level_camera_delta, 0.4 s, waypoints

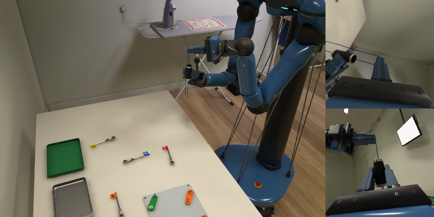R 115 575 1178, -35 -58 -74, -90 0 43, 31. L 118 460 1156, -89 20 42, -19 -98 8, 0. Base. Camera 888, 0 55 84, 100 1 0

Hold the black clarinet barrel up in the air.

R500487500500500500470 L501540500 B500500500
